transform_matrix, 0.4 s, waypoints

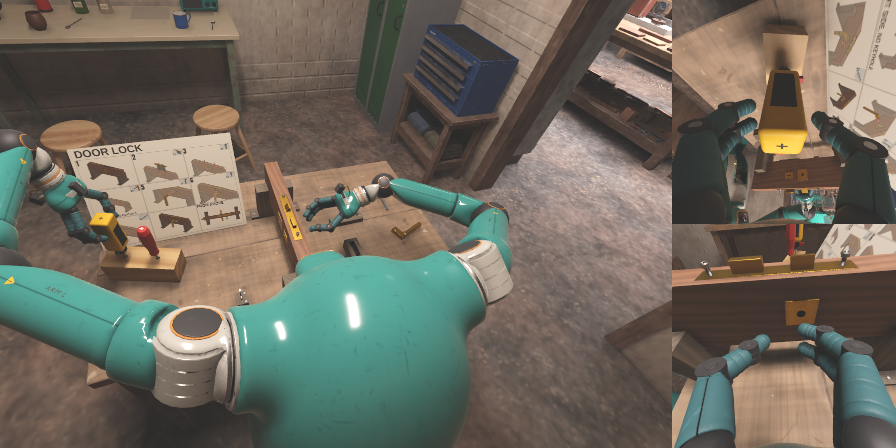R 415 -70 143, 2 90 -43, 100 -2 -1, 30, tips 0 -24 145, 12 23 147, -12 23 146. L 490 443 197, -12 -32 -94, 94 -34 -1, 61, tips 0 40 145, 12 -38 146, -12 -38 146. Base. Camera -170 162 856, 58 -31 -75, -35 -93 11
right matrix: 0.016 1.000 0.019 0.415 0.430 -0.024 0.903 -0.070 0.903 -0.007 -0.430 0.143; gripper: 0.030; thumb: 0.000 -0.024 0.145; index: 0.012 0.023 0.147; middle: -0.012 0.023 0.146
left matrix: 0.316 0.941 -0.121 0.490 0.884 -0.338 -0.323 0.443 -0.345 -0.005 -0.939 0.197; gripper: 0.061; thumb: 0.000 0.040 0.145; index: 0.012 -0.038 0.146; middle: -0.012 -0.038 0.146
base: 0.000 0.000 0.000

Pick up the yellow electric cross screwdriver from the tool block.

right matrix: 0.017 1.000 0.019 0.415 0.429 -0.024 0.903 -0.071 0.903 -0.007 -0.430 0.143; middle: -0.012 0.022 0.146
left matrix: 0.325 0.938 -0.121 0.490 0.880 -0.347 -0.324 0.443 -0.346 -0.002 -0.938 0.197; gripper: 0.046; thumb: 0.000 0.031 0.145; index: 0.012 -0.030 0.146; middle: -0.012 -0.030 0.146
